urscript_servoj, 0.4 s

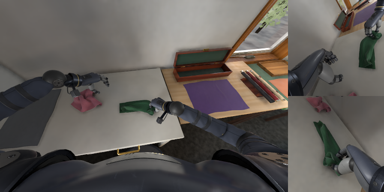R joints 21 42 -58 120 23 -53 24, 408 -67 820, 8 8 -99, 72 68 11, 10, tips 15 36 125, 21 61 125, 4 61 125, -13 54 122, -27 55 109. L joints 36 76 -47 120 80 -40 -7, 474 250 977, 13 -12 -98, -70 69 -18, 50, tips 15 -14 124, 21 -79 125, 4 -79 125, -12 -79 122, -28 -82 109. Torso joints 739. Base. Head 0 57. Camera 119 0 1437, 55 0 -84, 0 -100 0
servoj([0.3583, 0.7263, -1.0103, 2.0941, 0.4022, -0.9170, 0.4135]) # right
rq_move(230) # right
set_thumb([0.015, 0.036, 0.125]) # right
set_index([0.021, 0.061, 0.125]) # right
set_middle([0.004, 0.061, 0.125]) # right
set_ring([-0.013, 0.054, 0.122]) # right
set_little([-0.027, 0.055, 0.109]) # right
servoj([0.6297, 1.3191, -0.8183, 2.0989, 1.3899, -0.7056, -0.1180]) # left
rq_move(121) # left
set_thumb([0.015, -0.014, 0.124]) # left
set_index([0.021, -0.079, 0.125]) # left
set_middle([0.004, -0.079, 0.125]) # left
set_ring([-0.012, -0.079, 0.122]) # left
set_little([-0.028, -0.082, 0.109]) # left
set_torso([0.739])
set_base([0.000, 0.000, 0.0000])
set_head([-0.0006, 0.9945])

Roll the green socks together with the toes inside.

servoj([0.5284, 0.6488, -1.0382, 2.1055, 0.5908, -1.2309, 0.3783]) # right
rq_move(255) # right
set_thumb([0.016, 0.056, 0.118]) # right
set_index([0.020, 0.049, 0.122]) # right
set_middle([0.005, 0.055, 0.123]) # right
set_little([-0.027, 0.056, 0.109]) # right
servoj([0.6294, 1.3201, -0.8181, 2.0977, 1.3934, -0.7046, -0.1211]) # left
set_index([0.021, -0.080, 0.125]) # left
set_ring([-0.012, -0.080, 0.122]) # left
